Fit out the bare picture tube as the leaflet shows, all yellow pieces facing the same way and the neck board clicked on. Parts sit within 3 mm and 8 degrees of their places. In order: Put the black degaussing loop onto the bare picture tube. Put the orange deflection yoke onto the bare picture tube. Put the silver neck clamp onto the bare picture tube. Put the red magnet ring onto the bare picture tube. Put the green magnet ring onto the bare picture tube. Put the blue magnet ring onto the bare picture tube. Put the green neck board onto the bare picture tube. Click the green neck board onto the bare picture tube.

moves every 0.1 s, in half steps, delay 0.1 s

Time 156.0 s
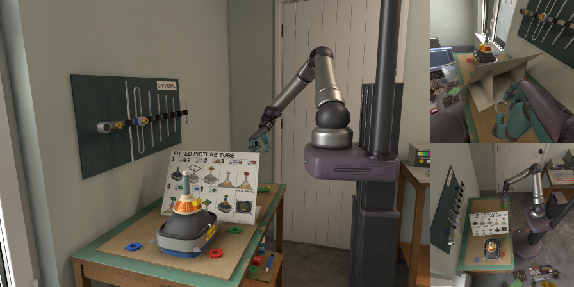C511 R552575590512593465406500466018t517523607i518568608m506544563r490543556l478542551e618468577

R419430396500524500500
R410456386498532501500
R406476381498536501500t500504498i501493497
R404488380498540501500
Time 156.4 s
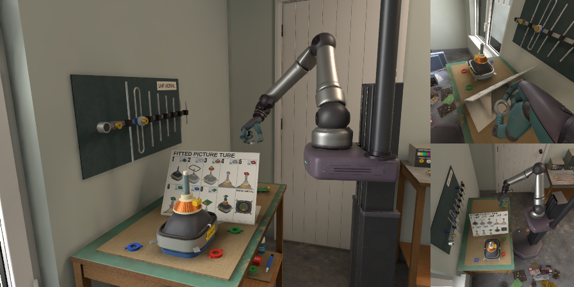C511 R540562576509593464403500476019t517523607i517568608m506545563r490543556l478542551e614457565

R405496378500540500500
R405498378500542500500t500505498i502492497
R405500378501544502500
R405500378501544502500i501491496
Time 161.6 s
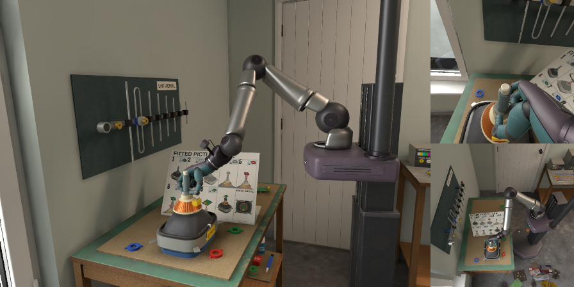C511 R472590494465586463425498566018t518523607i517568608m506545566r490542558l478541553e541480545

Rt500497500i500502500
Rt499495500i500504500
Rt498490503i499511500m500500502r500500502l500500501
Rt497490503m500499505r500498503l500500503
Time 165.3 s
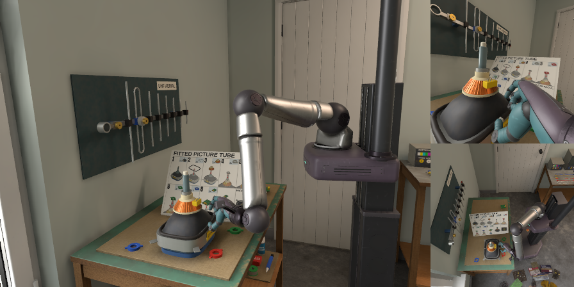C511 R492610486436566540502450586031t516515608i516579608m506543575r490540566l478539560e528513482

R498524507500500500500
R495514510
R491506511
R492502513
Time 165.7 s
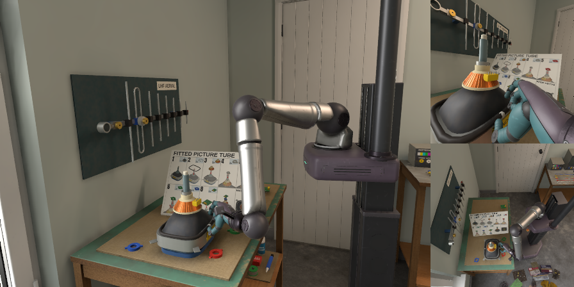C511 R491614487436566540502450586031t516515608i516579608m506543575r490540566l478539560e527517482

R493500511
hold
hold
Rt500501500
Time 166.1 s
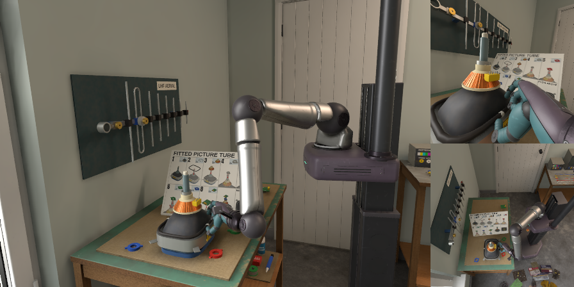C511 R490614488436566540502450586031t515515608i516579608m506543575r490540566l478539560e527517483

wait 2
R508494499t500497504i499502504
R514486498t500496504
R519466494t500495504
R524448490497500499500e514450491
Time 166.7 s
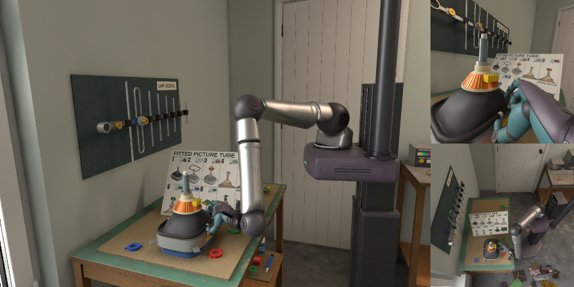C511 R490613488436566540502450586034t515513611i515581612m506543575r490540566l478539560e527516483

R532452475489502497500t499500500e520436485
R539470460477502493500e519442487
R541498451465504490500t500501499e512458498
R541520446458504488500
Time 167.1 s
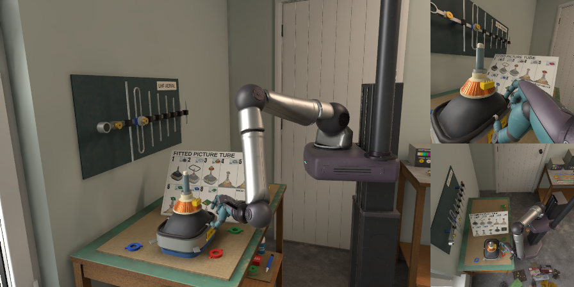C511 R495607484438570536501455589035t515512611i515581612m506543575r490540566l478539560e529509481

R537532448456504489500
R536538448456504487500
R532544450456504487500
R527550453456504489500
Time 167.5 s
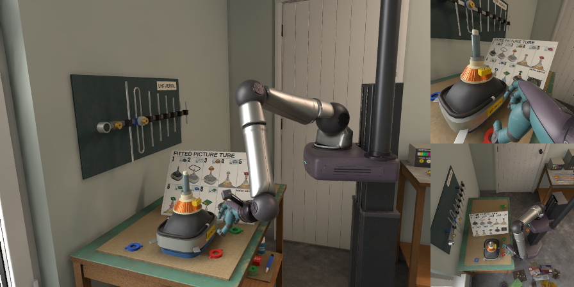C511 R500612475443580520501476597035t515512611i515581612m506543575r490540566l478539560e529505483

R515554468461502490500
R504554482466502492500
R498540494477502493500
hold
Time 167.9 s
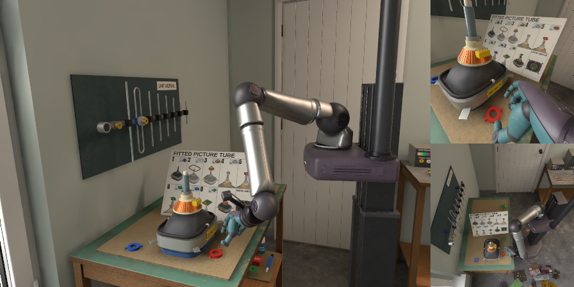C511 R503621470447585505502496600035t515512611i515581612m506543575r490540566l478539560e527507487

hold
hold
hold
hold
R488516508
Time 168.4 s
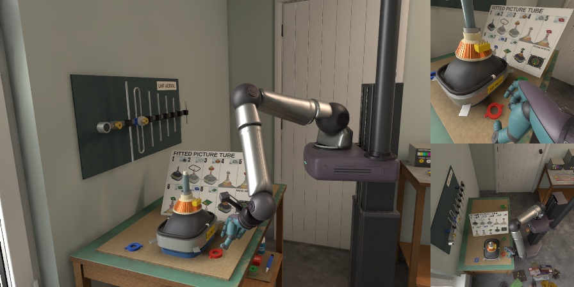C511 R502623469449586502503500600035t515512611i515581612m506543575r490540566l478539560e526508489

R477534514
R470548518
R473552515
R481550513
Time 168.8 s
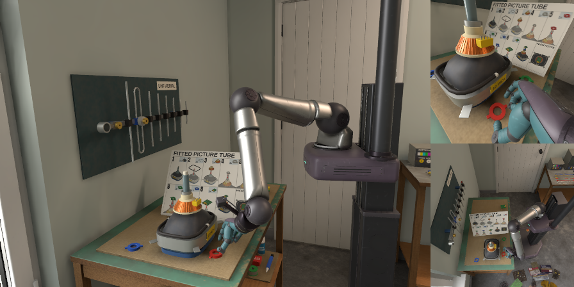C511 R499627471449586502503500600035t515512611i515581612m506543575r490540566l478539560e525511489

R488546508
R491536505
R495528504
R499518503
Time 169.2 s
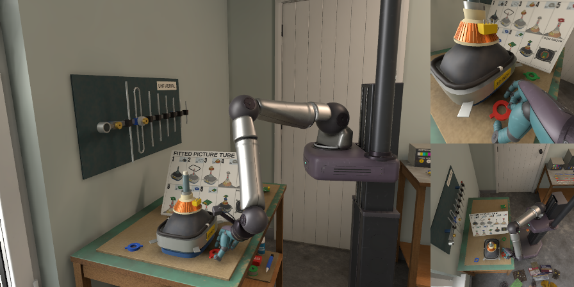C511 R497634472449586502503500600035t515512611i515581612m506543575r490540566l478539560e525517489

hold
hold
hold
Rt500505496i501494496
Rt500506499i500498500
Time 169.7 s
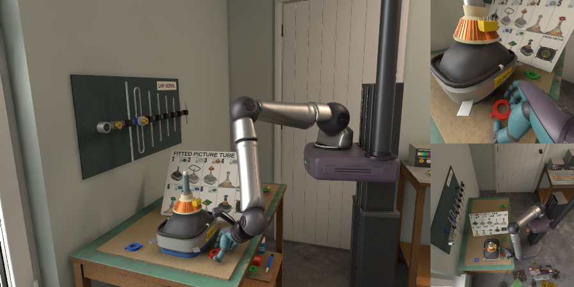C511 R496635472448586502502500600035t516512610i516581611m506543575r490540566l478539560e524518489

Rt499504500i500495499m500500498r500500499l501500499
Rt499507499i500493498m500500497r500500497l501500497
R503496501t499507498i501492497m500500497
R501460504m500500497r500500497l501500497
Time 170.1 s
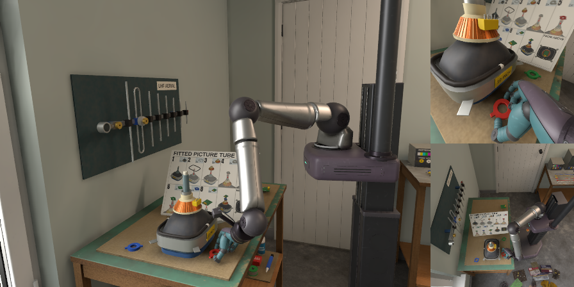C511 R496636472449586502503500600026t517518608i516574608m506543572r490540564l479539558e524519489

R501414504t500507497i501495498m500500497r500500497l501500497
R501376502t501507497i501494498m500500497
R503358501t501507498m500500497r500500497l500500498
R501352502t501506499m500500497r500501497l500500498
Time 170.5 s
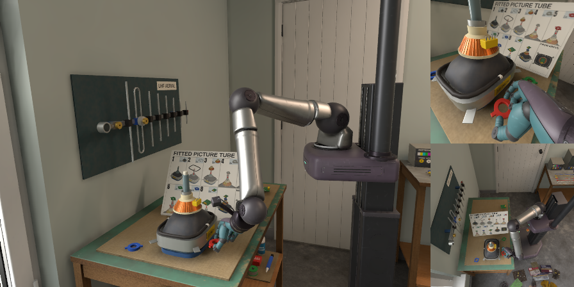C511 R496624472449586501503500600023t517520606i517573607m506544569r490540561l479539555e525511491

R501350502t500506499m500500497l500500498
R499350504500498500500t500507498m500500497r500501498l500501498
R499348504500496500500m500500497r500501498
R498348507501490502500m500501498l500501499
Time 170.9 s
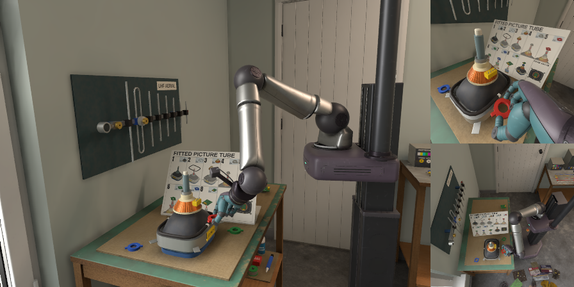C511 R496602472449586501502500600023t517520607i517573607m506544565r490541558l479540552e530493497

R496348508501486502500
R493350511501482502500t500504499i500496499m500501499r499501499l500501499
R489352516500480500500t500502499i500497499r499502500e573400562
R476362529502478499500m500500501r500501501l500500501e576410570
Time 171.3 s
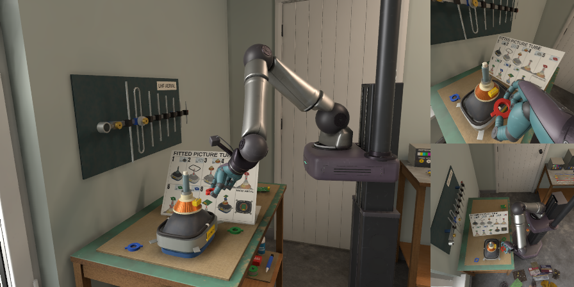C511 R495580473448586498495500600024t517520607i517573607m506545563r490542556l478541551e539476504

R459380543502476499500m500500502
R437416563501474502500
R415452581501474502500
R404482593501476502500
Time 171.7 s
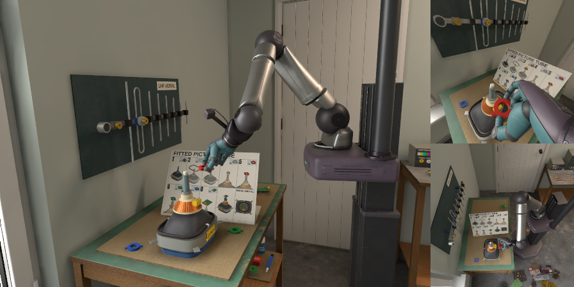C511 R488563479449586491483500598024t517520606i516574607m506545565r490542558l478541552e549463515

R402500593501478502500
R422518576501482502500t500503499m500499501r500500501
R448532553500486500500t500504499i500495499m500499500r499500500
R475532532t501505499m500500499r499500499l501500499
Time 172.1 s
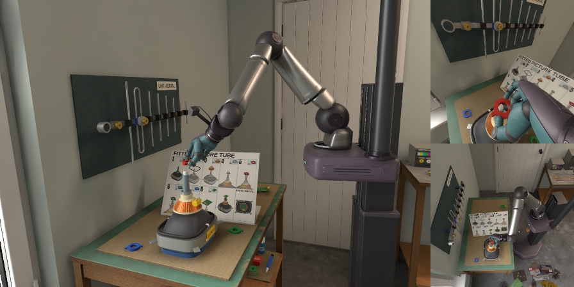C511 R474563492450586486472499596024t517520606i516574607m506544565r490542558l478541552e552462524

R490522516t500504500m500501498r500501498l500501499
Rt500502500i500497499m500501499r500500499
R501502504m500500501r500500501l500500501
hold
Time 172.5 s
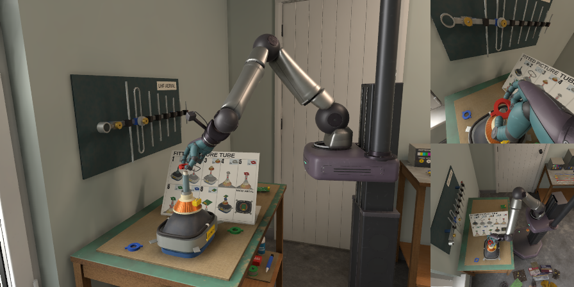C511 R472566494451586485469499595024t517520607i516573607m506545564r490543557l478542551e549464526

Rl501499501
R503500501
R503506501498498501500
R501512502497496499500
R501520502
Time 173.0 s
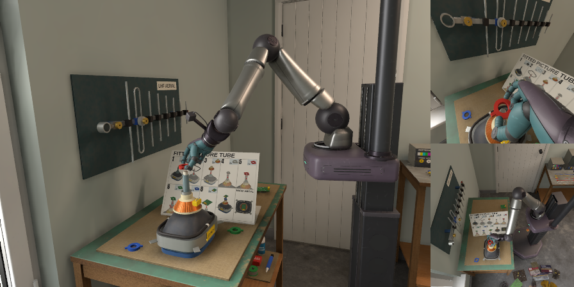C511 R472567494451586485469499595024t517520607i516573607m506545565r490542558l478541553e549464526

R501524502
R503526501
R503530501
R503538503
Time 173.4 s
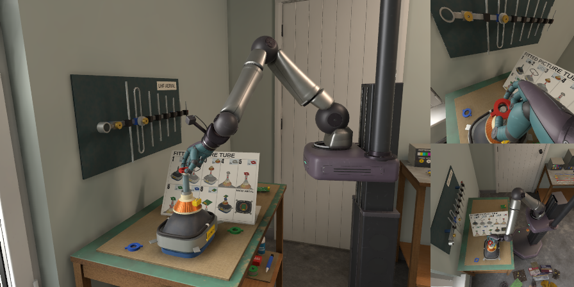C511 R471570494452586483468500595024t517520607i516573607m506545565r490542558l478541553e548466527

R503548503
R503552503
R503556501t500504499
R503556501t501503499
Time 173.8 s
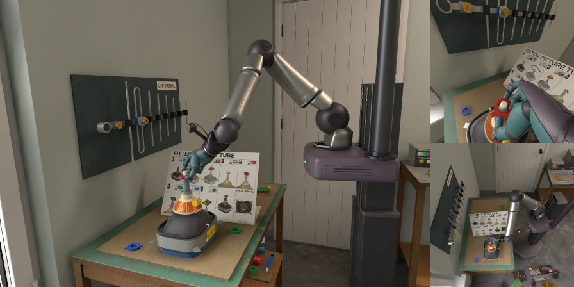C511 R471577494452586483468500595024t517520607i516573607m506545565r490542558l478541553e544470526

R503556501
R503546501m500500501
R501534502
R503520503
